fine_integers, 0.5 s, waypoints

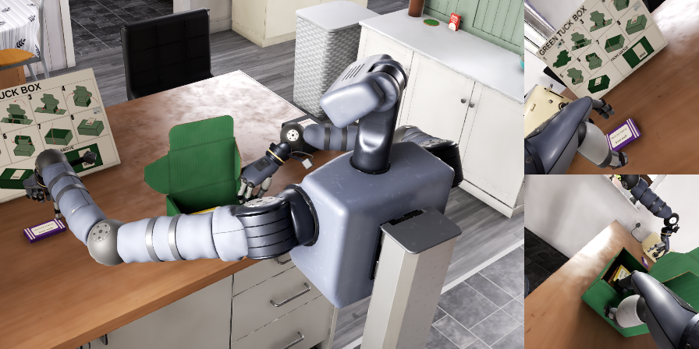R 503 -34 989, 3 15 -99, -5 99 15, 6, tips 16 41 123, 23 62 125, 6 61 123, -10 43 56, -22 42 51. L 698 462 1031, -1 -1 -100, -100 -6 1, 72, tips 15 -3 125, 24 -90 126, 6 -90 125, -10 -40 66, -22 -39 59. Base. Camera -736 804 2129, 67 -47 -57, -54 -84 6
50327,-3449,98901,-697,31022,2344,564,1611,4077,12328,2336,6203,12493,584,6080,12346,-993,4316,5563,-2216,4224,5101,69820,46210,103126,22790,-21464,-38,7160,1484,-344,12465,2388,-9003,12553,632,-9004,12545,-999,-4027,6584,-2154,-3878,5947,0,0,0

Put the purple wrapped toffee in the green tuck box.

50323,-3458,98745,-699,31094,2341,0,1537,5092,11929,2264,5602,12304,579,5881,12260,-1001,4297,5566,-2159,4178,5091,71229,47870,102800,23046,-21265,-64,7173,1487,-280,12462,2385,-9021,12551,628,-9022,12547,-1002,-4031,6601,-2128,-3878,5947,-4,0,1
